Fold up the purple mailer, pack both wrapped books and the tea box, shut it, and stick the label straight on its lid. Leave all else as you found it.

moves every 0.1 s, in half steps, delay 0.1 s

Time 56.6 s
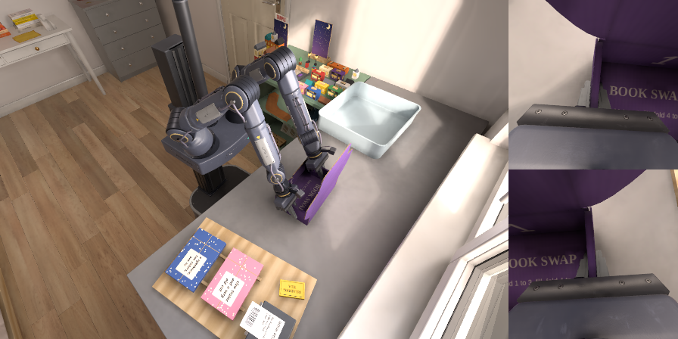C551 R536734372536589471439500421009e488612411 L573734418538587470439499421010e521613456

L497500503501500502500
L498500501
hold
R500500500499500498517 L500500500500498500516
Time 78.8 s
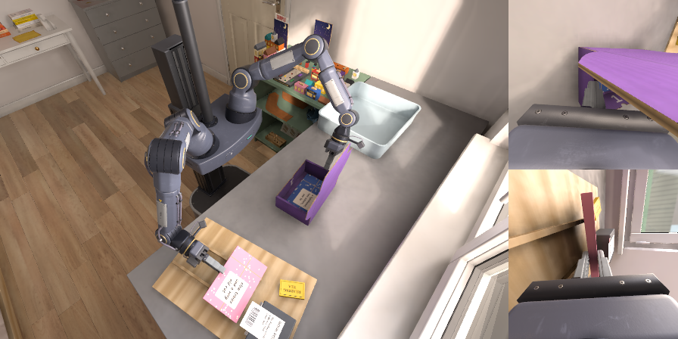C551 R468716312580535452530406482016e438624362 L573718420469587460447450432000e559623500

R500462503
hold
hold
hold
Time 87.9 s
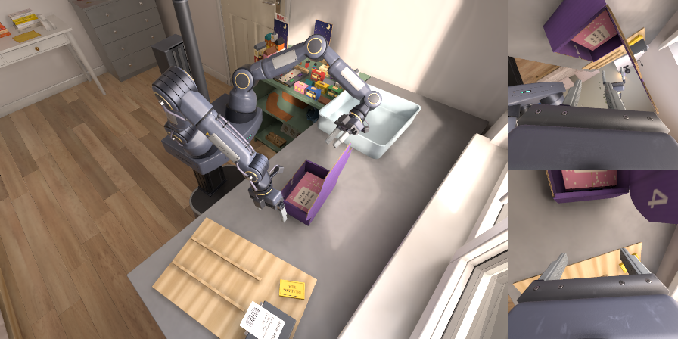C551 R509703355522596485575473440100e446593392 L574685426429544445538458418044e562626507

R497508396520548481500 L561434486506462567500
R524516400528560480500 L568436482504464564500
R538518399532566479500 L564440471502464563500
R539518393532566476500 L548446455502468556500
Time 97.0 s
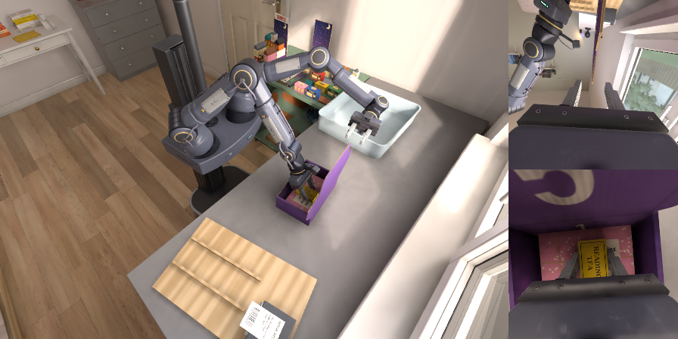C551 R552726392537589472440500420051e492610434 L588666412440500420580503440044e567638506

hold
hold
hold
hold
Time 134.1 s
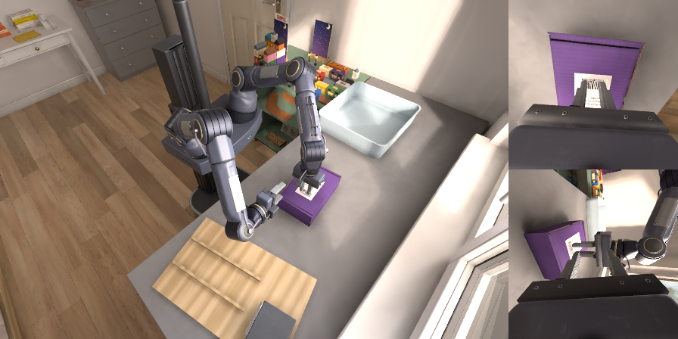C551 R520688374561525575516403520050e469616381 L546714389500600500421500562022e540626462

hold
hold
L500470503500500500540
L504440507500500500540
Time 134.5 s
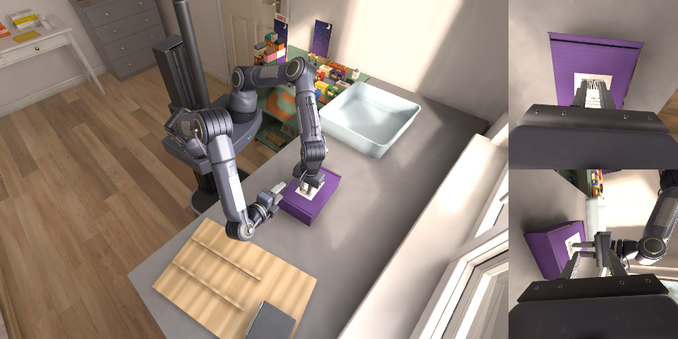C551 R520688374561525575516403520050e469616381 L546714389500600500421500562022e540626462

L516420526500500500540
L532420551500502500538
L548436577
L558454592e531460581
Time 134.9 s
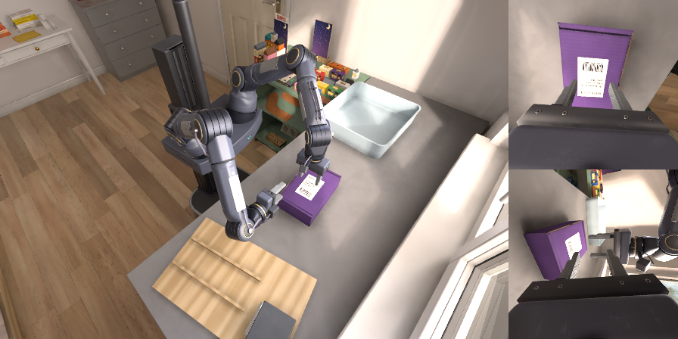C551 R520688374561525575516403520050e469616381 L550699395500600499422500563062e541618468

L562466597e530468584
L563466596e523470582
L562466594e515472578
L559468594502500499500e511474574
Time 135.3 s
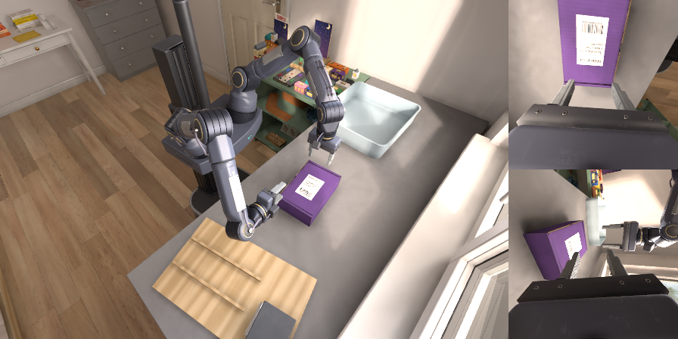C551 R520688374561525575516403520050e469616381 L564691417500600499422500563070e546608490

L549474579
L537478560
L520488533
L507494515
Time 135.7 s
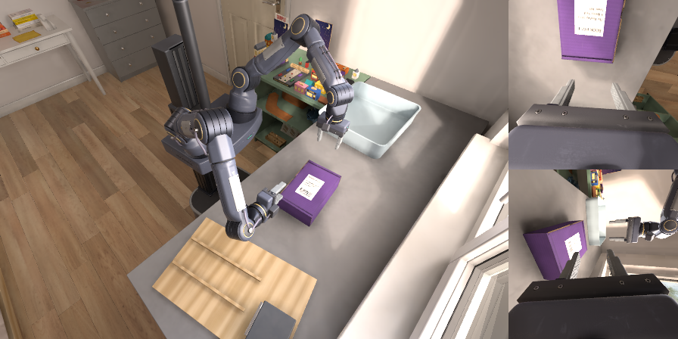C551 R520688374561525575516403520050e469616381 L572687429500600500422500563070e547605499

hold
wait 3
L497498500
hold
hold
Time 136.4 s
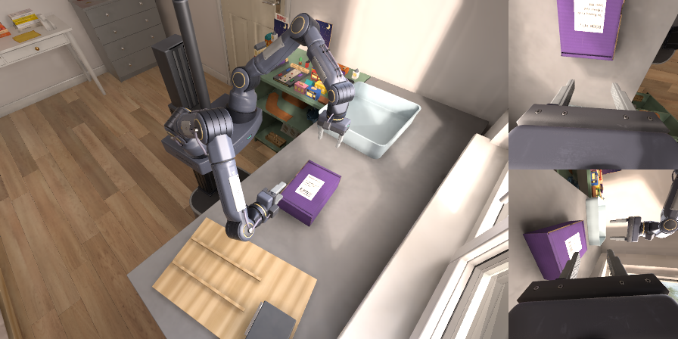C551 R520688374561525575516403520050e469616381 L572687430500600500422500563070e547604501

hold
hold
hold
hold
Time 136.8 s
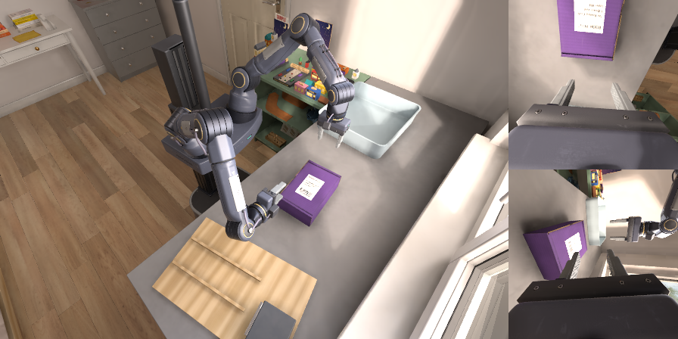C551 R520688374561525575516403520050e469616381 L572687430500600500422500563070e547604500

hold
hold
hold
hold
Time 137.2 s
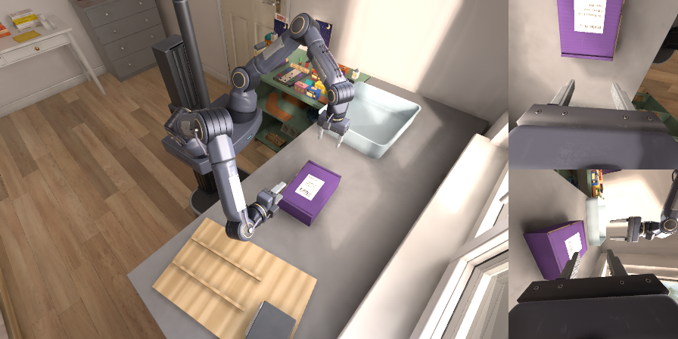C551 R520688374561525575516403520050e469616381 L572687430500600500422500563070e547604500

done
